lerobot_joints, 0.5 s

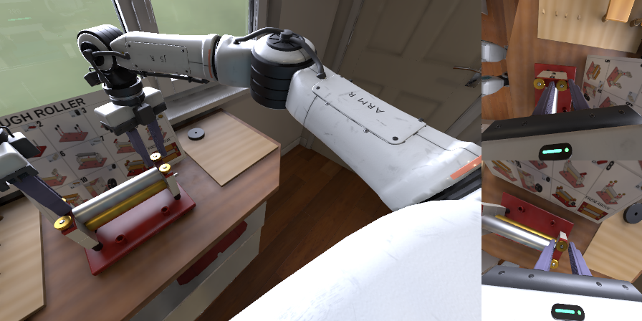R joints 99 2 -96 51 -79 91 -159, 572 -19 1015, 1 0 -100, 47 -88 0, 36. L joints 119 30 -125 84 118 -76 159, 524 195 1015, 0 0 -100, 90 44 0, 36. Torso joints 390. Head -30 45. Camera 140 -40 1361, 61 -35 -71, -50 -87 0
{"right_j1.pos": 99.2, "right_j2.pos": 1.9, "right_j3.pos": -96.0, "right_j4.pos": 50.7, "right_j5.pos": -79.4, "right_j6.pos": 91.1, "right_j7.pos": -159.2, "right_grip.pos": 28, "left_j1.pos": 119.1, "left_j2.pos": 29.9, "left_j3.pos": -124.6, "left_j4.pos": 83.8, "left_j5.pos": 118.0, "left_j6.pos": -75.7, "left_j7.pos": 158.6, "left_grip.pos": 28, "t1.pos": 389.8, "pan.pos": -29.9, "tilt.pos": 45.0}

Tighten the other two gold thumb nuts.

{"right_j1.pos": 99.3, "right_j2.pos": 1.5, "right_j3.pos": -96.0, "right_j4.pos": 50.2, "right_j5.pos": -79.4, "right_j6.pos": 91.4, "right_j7.pos": -159.2, "right_grip.pos": 0, "left_j1.pos": 119.1, "left_j2.pos": 29.9, "left_j3.pos": -124.5, "left_j4.pos": 83.8, "left_j5.pos": 118.0, "left_j6.pos": -75.7, "left_j7.pos": 158.7, "left_grip.pos": 0, "t1.pos": 389.8, "pan.pos": -29.8, "tilt.pos": 45.0}
